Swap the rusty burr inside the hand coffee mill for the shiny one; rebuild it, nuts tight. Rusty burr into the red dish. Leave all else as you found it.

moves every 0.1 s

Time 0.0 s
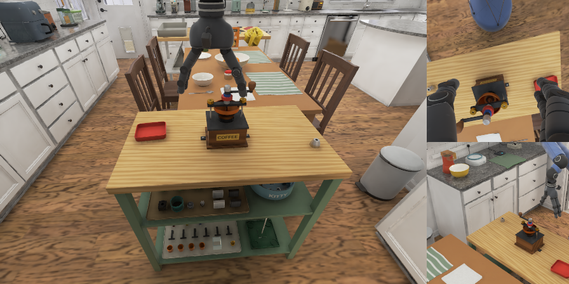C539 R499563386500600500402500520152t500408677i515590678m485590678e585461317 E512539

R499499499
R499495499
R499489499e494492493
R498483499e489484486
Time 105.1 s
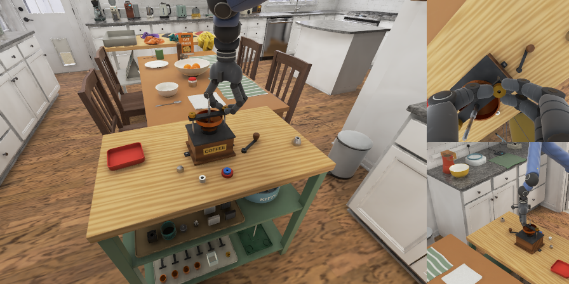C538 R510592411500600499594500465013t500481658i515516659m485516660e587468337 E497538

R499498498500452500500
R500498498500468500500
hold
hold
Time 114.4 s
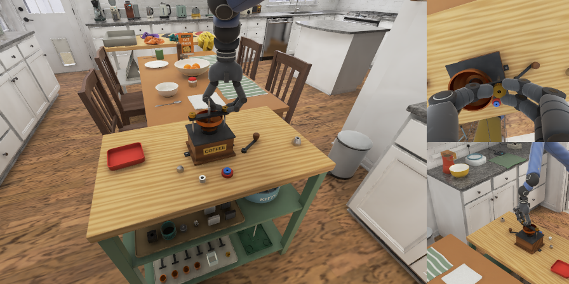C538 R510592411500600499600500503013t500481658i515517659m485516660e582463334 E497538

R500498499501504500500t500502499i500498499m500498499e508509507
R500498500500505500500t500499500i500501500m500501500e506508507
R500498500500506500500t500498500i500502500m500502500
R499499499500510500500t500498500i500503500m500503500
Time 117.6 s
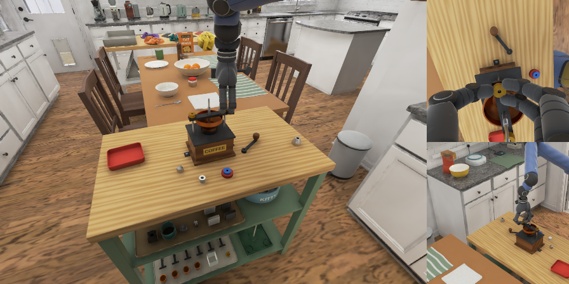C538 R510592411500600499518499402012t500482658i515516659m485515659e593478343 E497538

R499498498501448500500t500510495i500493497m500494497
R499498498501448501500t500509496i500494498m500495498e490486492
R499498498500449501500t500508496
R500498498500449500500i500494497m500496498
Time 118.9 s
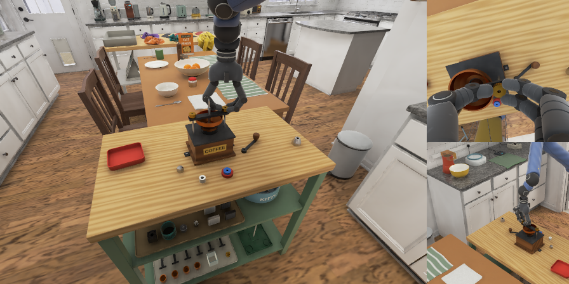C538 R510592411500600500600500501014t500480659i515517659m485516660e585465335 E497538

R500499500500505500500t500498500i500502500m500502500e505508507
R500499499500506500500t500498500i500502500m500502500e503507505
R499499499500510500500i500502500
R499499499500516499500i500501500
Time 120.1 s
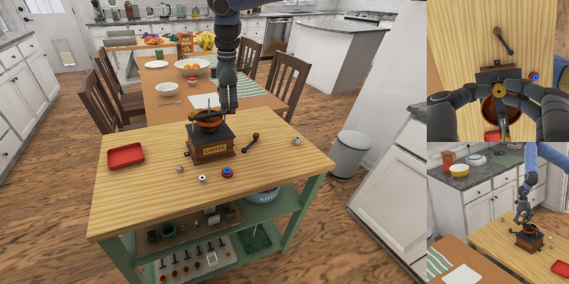C538 R510592411500600500506500400019t500478658i515519659m485519660e594479344 E497538

R500499498500550500500e507515509
R500499499500549499500
R498499498500546499500t500500501
R499499499500530500500i500501501
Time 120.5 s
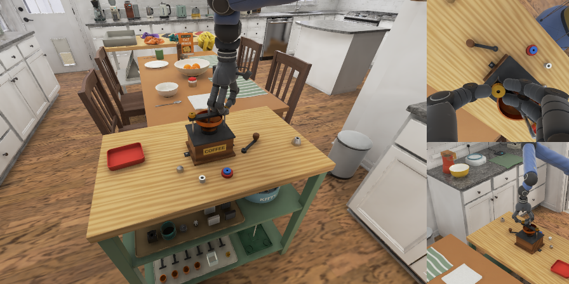C538 R510592411500600500441500419020t500477658i515519659m485520660e597485347 E497538

R499499499500512500500
Rt500501500
hold
R499498499i500497500m500497500e498498499
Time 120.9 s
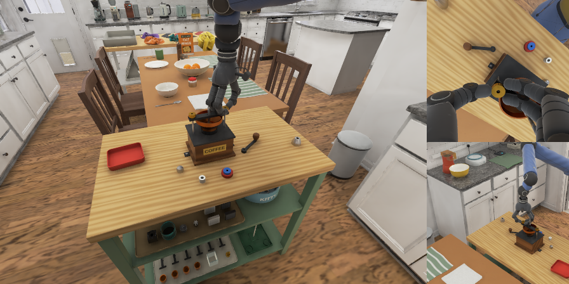C538 R510592411500600500437500422020t500477659i515520660m485520660e598486347 E497538

R499498499500498500500t500502499i500499500m500499500e497495498
R499498499500497500500t500508497i500495498m500495498e496493497
R499499499500496500500t500513493i500491495m500491495
R499499499501494500500t500515492i500490495m500490495
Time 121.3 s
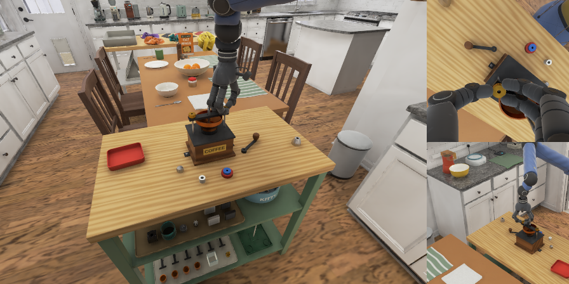C538 R511592411500600499441500419013t500481657i515516658m485516658e597483346 E497538

R498498498501490500500t500515492i500490495m500490495
R498497498500485500500t500514492m500490495
R498498498500472500500t500515492i500489496m500488495
R498498498500458500500t500514493i500491497m500489496e491489495
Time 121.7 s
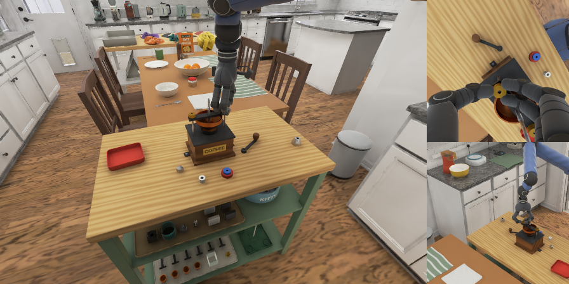C538 R511592411500600500470500405011t500482658i515515659m485516659e596482345 E497538

R498497498500450500500t500513493m500490496
R498498498500448500500t500512494i500492497m500491496
R498499498500448500500t500510495i500493497m500493497e490487493
R498498498500449500500t500509495i500495497m500494497
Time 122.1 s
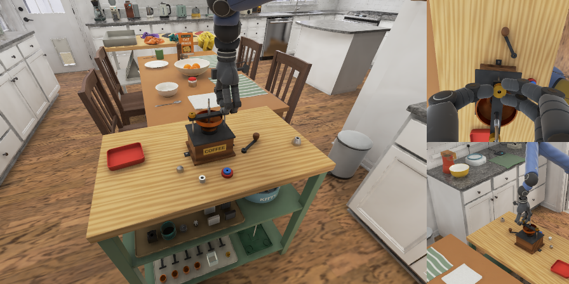C538 R510592411500600499543499410012t500481658i515515659m485516659e592475342 E497538

R499498498500449500500t500508496i500496498
R499498498500448501500t500507496m500495498e490487492
R499498498500448501500
R499499498501449501500
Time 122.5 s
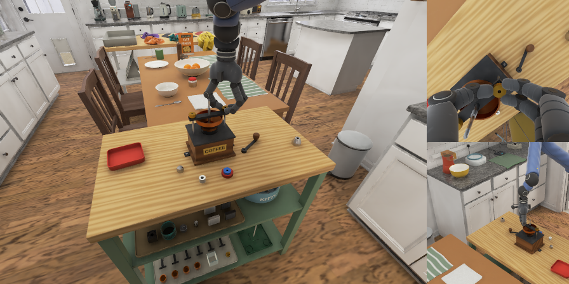C538 R510592411500600499590499456013t500481658i515516659m485516660e587469338 E497538

R500498498501451501500e488487491
R500498498500468500500
R500499499500488500500
hold
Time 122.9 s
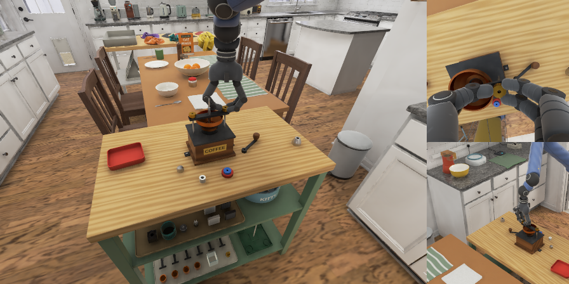C538 R510592411500600500600500502013t500481658i515516659m485516660e583464335 E497538

Ri500496498
Rt500506497i500497499m500496498
R500499499500501500500t500502499i500499499m500498499e503506505
R500499499500503500500t500499500i500501500m500501500e506509507
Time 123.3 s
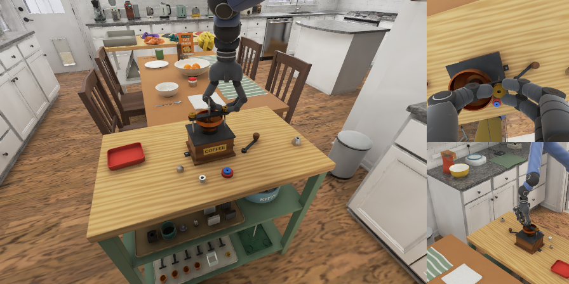C538 R510592411500600500600500501014t500480659i515516659m485516660e584465335 E497538

R500499499500505500500t500498500i500502500m500502500e505508507
R499498499500506500500t500498500i500503500m500503500e502506505
R499499499500509500500
R499499499500515500500
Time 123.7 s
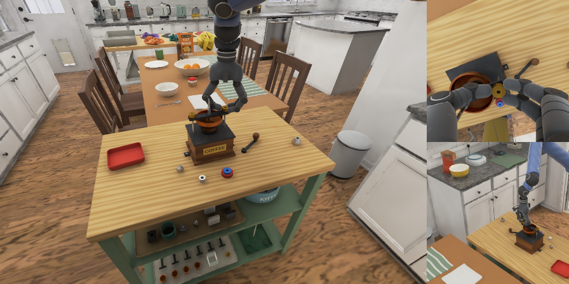C538 R510592411500600500599500489019t500478659i515519659m485519660e586467336 E497538

R499498499500528499500
R499499500501542499500
R499499500501549500500e511517511
R500499499500551500500
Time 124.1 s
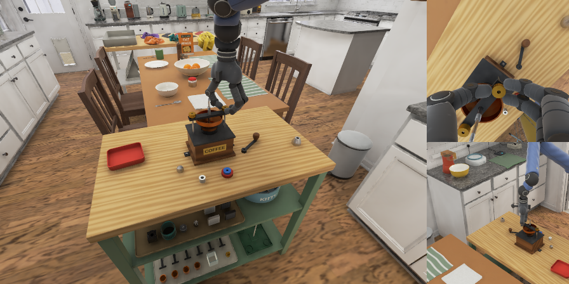C538 R510592411500600500581500441019t500477659i515519659m485520660e590472339 E497538

R499499499500551500500i500501500m500501500
R499499499500551499500i500501501e508516511
R500499499500551499500
R499498499500551499500e506515509
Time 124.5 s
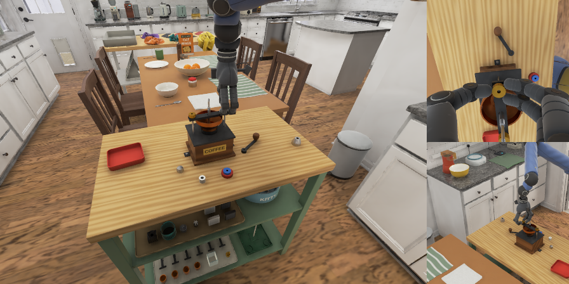C538 R510592411500600500508500400020t500477659i515520660m485520660e594479343 E497538

R499499498500550500500
R500499498500550500500
R500499499500547499500e505513508
R499499499500532499500t500501500
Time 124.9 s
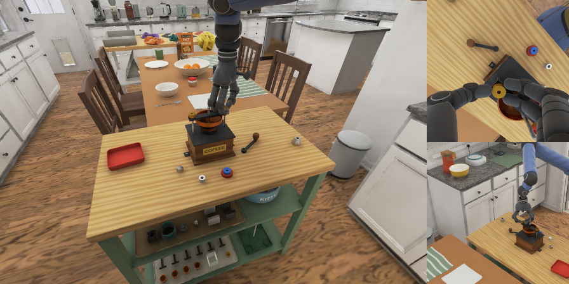C538 R511592411500600500442500419020t500477659i515520660m485520660e597485346 E497538

R498498499500513499500
hold
R499499499500500500500
hold
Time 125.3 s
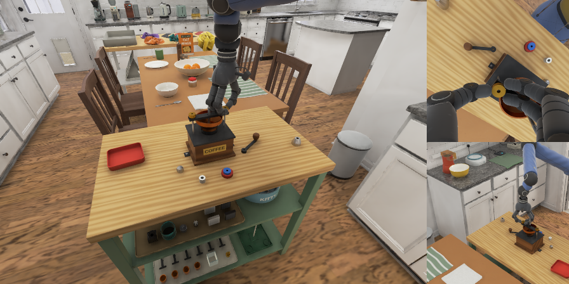C538 R511592411500600500437500422020t500478659i515520660m485520660e597485347 E497538

Ri500497500m500498500
R499499499500499500500t500502500i500499500m500499500e499498499
R499499499500497500500t500506497i500495498m500495498e497494497
R499498498500495500500t500513493i500491495m500491495e497495497
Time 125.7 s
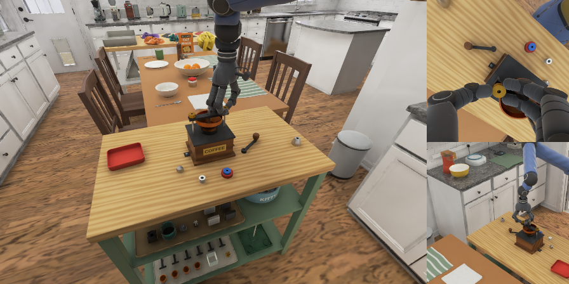C538 R511592411500600500440500420015t500480658i515518660m485518659e596483346 E497538

R499498498500494500500t500514492i500488494m500489495
R498498499501491500500t500515492m500489495
R498497498501487500500t500515492i500490495
R498497498500473500500t500514492
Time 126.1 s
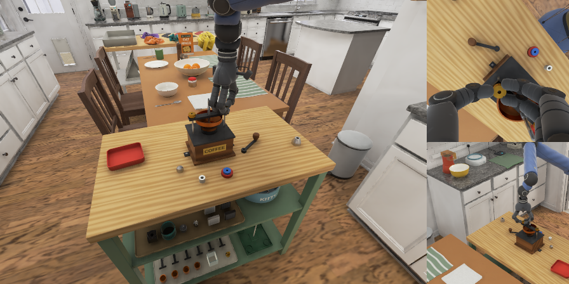C538 R511592411500600500454500411011t500482658i515515658m485516659e596482345 E497538

R498497498500459500500t500513492i500492496m500491495e492490495
R498497498500451500500t500511493i500493497m500492496
R498497498500449500500t500510494i500494497e490486493
R498498498500448500500i500495498m500493497
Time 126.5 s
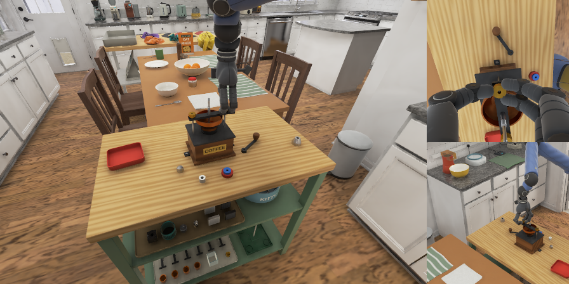C538 R510592411500600500523499403012t500482657i515516658m485516659e592477342 E497538

R498497498500448500500t500509495m500494497
R499497498500448501500i500495498e490486492
R499497498500448501500
R499497498500449500500
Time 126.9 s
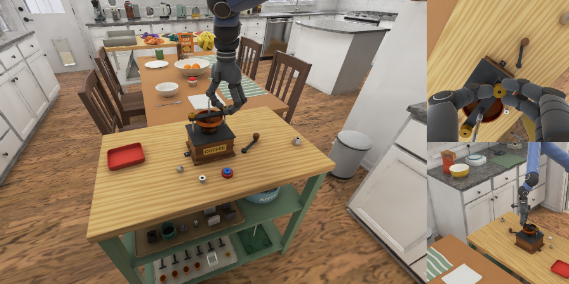C538 R510592411500600499584499446012t500482658i515516659m485517659e588470338 E497538

R499498498500449500500
R500498498500450501500t500508496i500495498m500494497e489486490
R500498498500465501500i500496498
hold
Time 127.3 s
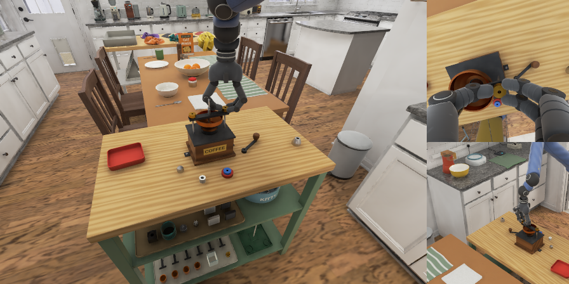C538 R510592411500600500600500502012t500481658i515516659m485517659e583464334 E497538

R500498499t500508495
hold
Rt500507496m500495497
Rt500503498i500498499m500498499e504506504
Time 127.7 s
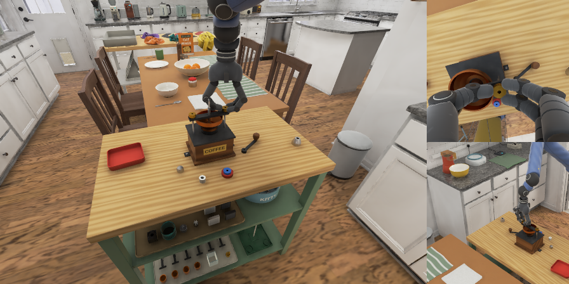C538 R510592411500600500600500502013t500481658i515516659m485517659e583464334 E497538

R500498499501503500500t500499500i500501500m500501500
R500498499500505500500t500498500i500502500m500502500e506508506
R500498499500506500500t500498500i500503500m500502500
R499499499500509500500i500502500
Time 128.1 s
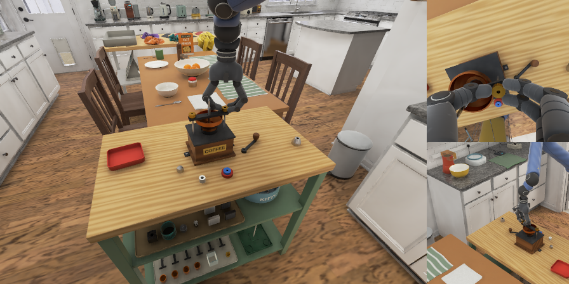C538 R510592411500600500600500495018t500478658i515518659m485519659e585466336 E497538

R499498499500514500500
R499499499500527500500
R499499500500541500500
R499499500500548499500e509516511
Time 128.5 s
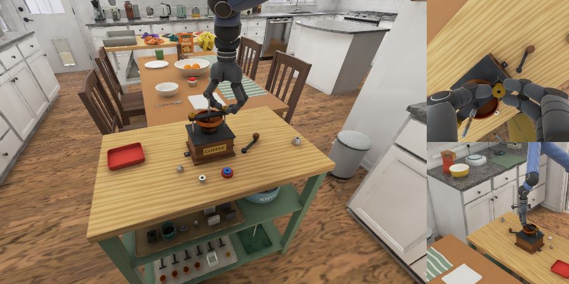C538 R510592411500600500587500450019t500478658i515519659m485519659e588470338 E497538

R500499500500551499500
R499499499501551499500
R500499499501551500500e509516510
R500499498500551500500
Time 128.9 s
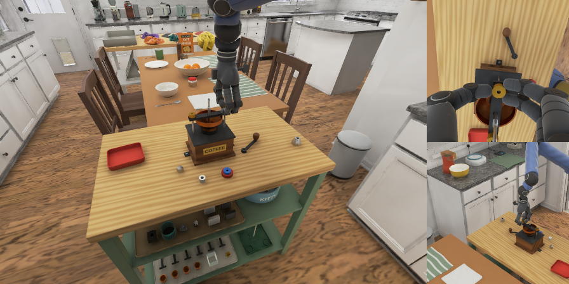C538 R510592411500600500529500404019t500478658i515519659m485519659e593476342 E497538

R499498498500551500500
R499499499500550499500e506516510
R500499499500549499500
R499499499500549499500e505514508
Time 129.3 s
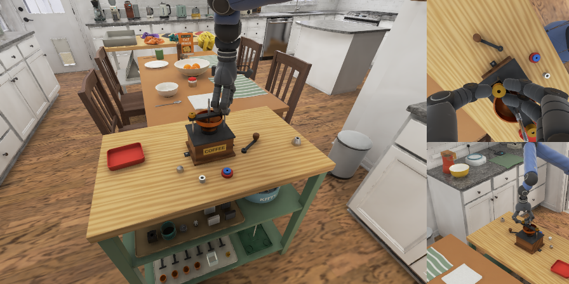C538 R511592411500600500456500410019t500478658i515519659m485519659e596482345 E497538

R499499498500534500500
R499498498500514500500
R499498499500503500500
hold
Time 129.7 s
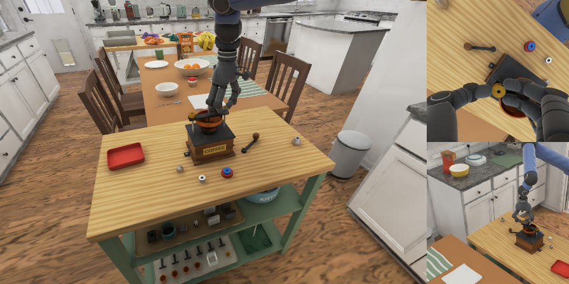C538 R511592411500600500437500422019t500478658i515519659m485519659e597485346 E497538

Rt500503500i500499501m500499501
R499499499500499500500t500506500i500496501m500496501e497498500
R499499499500497500500t500501501e495494498
R498498498500496500500t500501500i500499500m500499500e496495498
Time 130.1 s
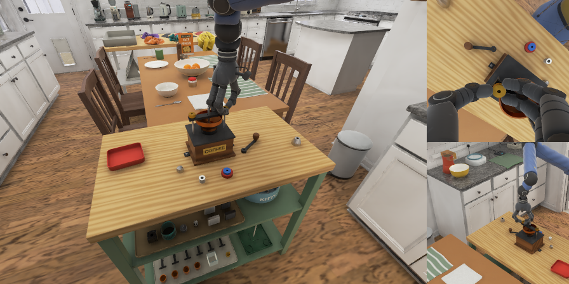C538 R511592411500600500439500420015t500479659i515517661m485517661e596483346 E497538

R499499498500495500500t500507496i500495497m500495497
R499499499500491500500t500515491i500490494m500490494
R499499499500487500500t500518489i500487492m500487493
R498498499501475500500
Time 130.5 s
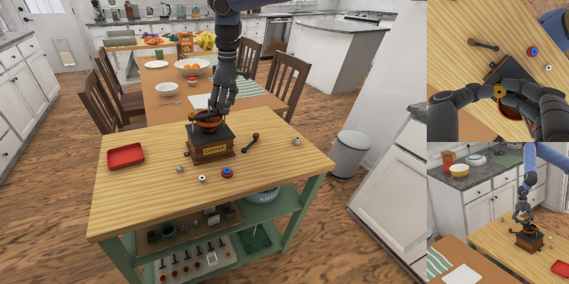C538 R511592411500600499453499412011t500482657i515516659m485516659e596482345 E497538

R498498498501460500500i500487494e492490495
R498497498500451500500t500516491
R498497498500449500500
R498498498500448500500m500488494e490486493
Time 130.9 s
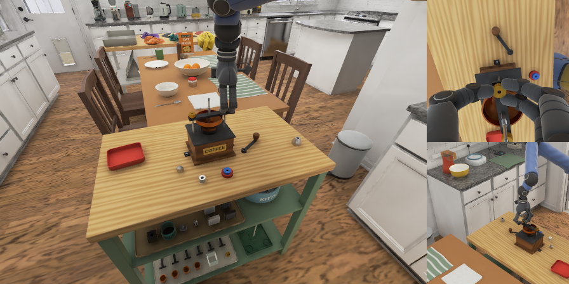C538 R510592411500600500522500402011t500482658i515515659m485516659e593477342 E497538

R498498498500448500500
R499498498500449500500
R499498498500449501500e490486491
R499498498500448501500
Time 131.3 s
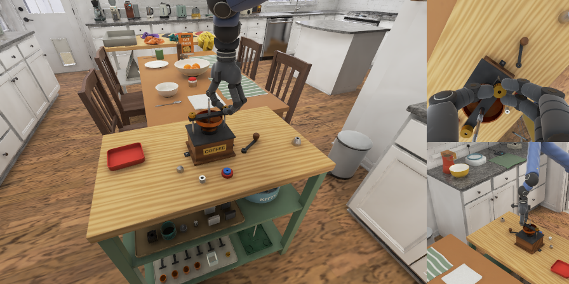C538 R510592411500600499583499445011t500482658i515515659m485516659e588470338 E497538

R499498498501449500500
R499498498501450500500
R500497499500464500500
R500496499e500501500
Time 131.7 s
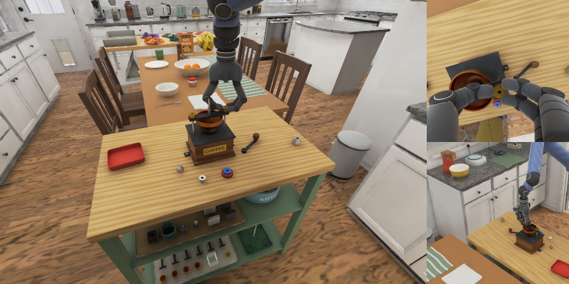C538 R510592411501600500600499502011t500482658i515516659m485516659e583464334 E497538

R500496499500497500500e506507505
R500495499e508508506
hold
R499497499
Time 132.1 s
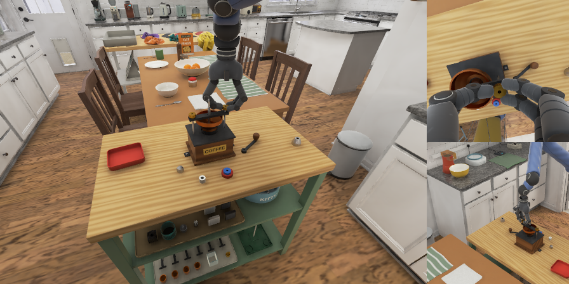C538 R510591411500600500600500503011t500482658i515516659m485516659e585466335 E497538

hold
hold
R499491499e506506504
R499483499e511510505
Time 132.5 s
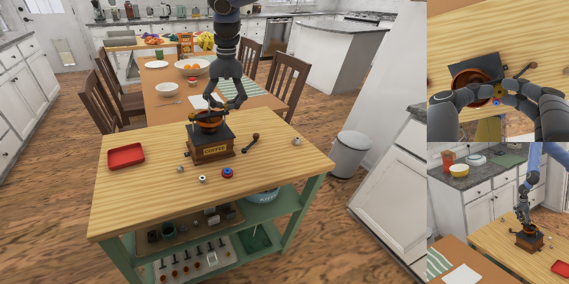C538 R510589411500600500600500502011t500482657i515516659m485516659e586466336 E497538

R499475499e512511505
R500472498500501500500e508506502
R501479497500504500500e505500499
R503490494500508500500
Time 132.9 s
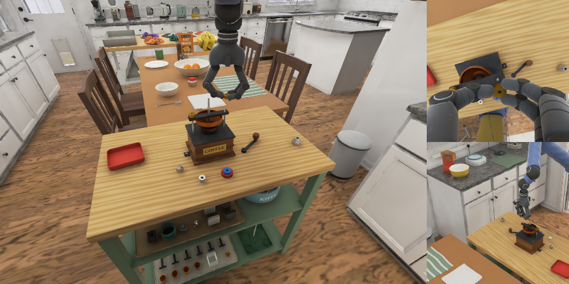C538 R511579410500600500600500498011t500482657i515516659m485516659e590468335 E497538

R512504489500518500500
R520515483499529500500
R526526479499537500500
R529532476500541499500e539526504
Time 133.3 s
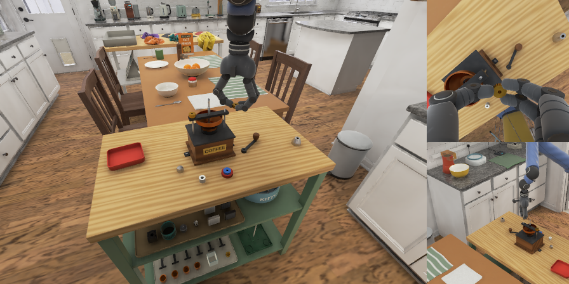C538 R520588403500600500589500455011t500482657i515516659m485516659e602473336 E497538

R528536475500541499500e538527503
R526538476500540499500e537529504
R525540478500538500500e535531504
R525542479500536500500e532531504
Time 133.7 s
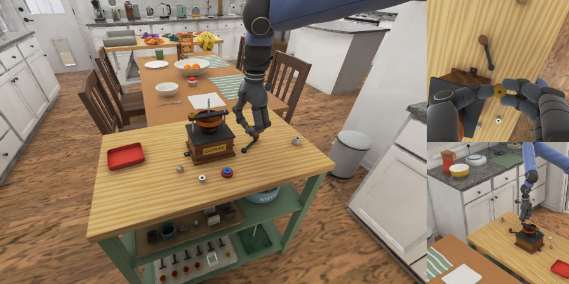C538 R532605394500600500549500413011t500482657i515516659m485516659e618485337 E497538

R523543480500534500500e529532504
R520543482500530499500e524532505
R516543485499524499500e519532507
R512541488500519500500e515527506
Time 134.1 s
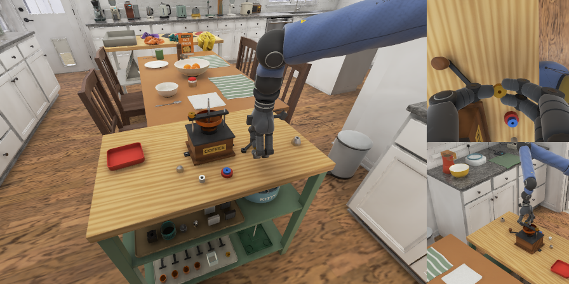C538 R540624387500600500510500401011t500482657i515516659m485516659e629498339 E497538

R507534493500512500500
R503525496500505500500
R500515498
R500506499
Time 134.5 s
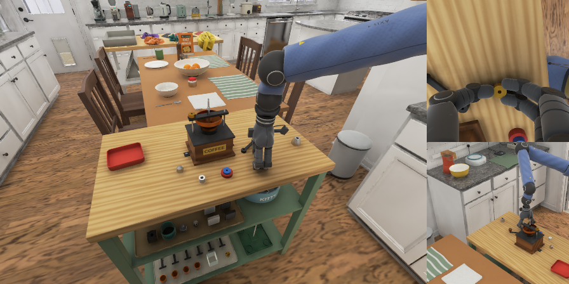C538 R541634385500600500502500400011t500482657i515516659m485516659e631505341 E497538

R500501499
hold
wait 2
R499498499500501500500t500508496i500493497m500493497
R499497499t500501500i500499500m500499500
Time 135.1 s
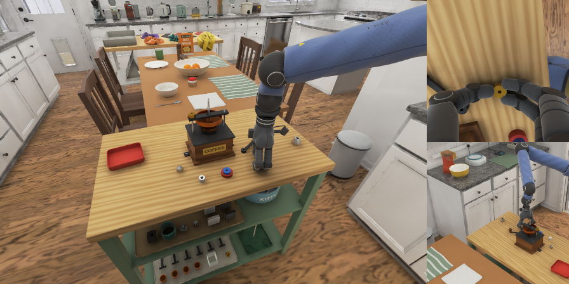C538 R542635386500600500502500400011t500482658i515516660m485516659e631506341 E497538

R499497499t500499500i500501500m500501500
R499496499t500498499i500502499m500502499
R499492499t500497499i500503499m500503499
R498485500t500492500i500508500m500508500
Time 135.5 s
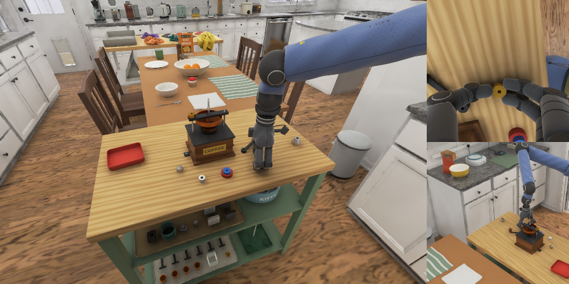C538 R542633385500600500502500400017t500479658i515519660m485519659e631505341 E497538

R495476500500501500500t500490501i500511500m500510500
R491468501500503500500t500494501i500508501m500507501e494484495
R483461504500507499500i500503500e487479497
R475458505500511499500e481479501
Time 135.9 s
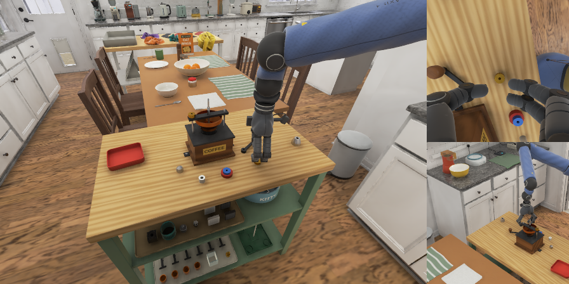C538 R538621387500600500496500400034t500471659i515528660m485528660e628498339 E497538

R469457506500513500500e477481503
R466457508500515500500e474481504
R465460508500515500500e471483506
R463461508500516500500e465474502
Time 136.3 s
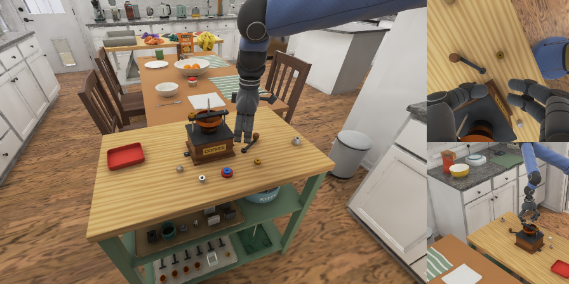C538 R524603390500600500475500403034t500471659i515528660m485528660e617489340 E497538

R462462508500516500500e461469498
R461462508500517499500e462475499
R461464509501517500500e464482502
R460465510501518500500e459476497
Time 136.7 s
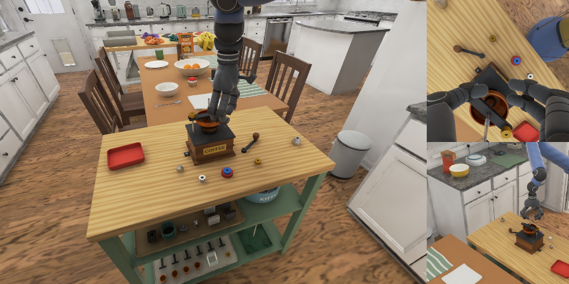C538 R508587394500600500452500412034t500471659i515528660m485528660e601477340 E497538

R460467510500518500500e457477497
R458471508500518500500e460487502
R459477509501517500500e463496507
R462484509501516500500e463495504
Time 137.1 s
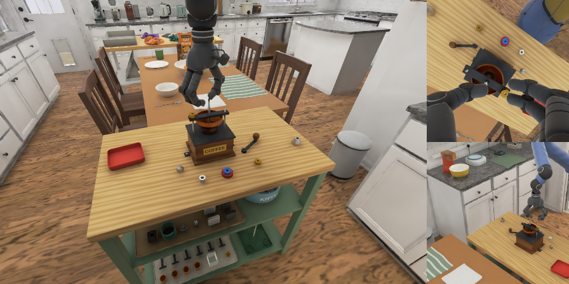C538 R491575398500600500430500428034t500471659i515528660m485528660e583470340 E497538

R470495506500513500500e468493500
R480505503500509500500e479499503
R490516501e493509509
R496523500501502501500e501514512
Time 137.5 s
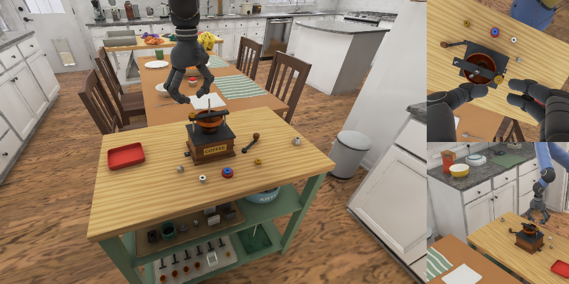C538 R482577401501600499421500439034t500471659i515528660m485528660e573469341 E497538

R498526499
R499524499
R499523499
R499520499
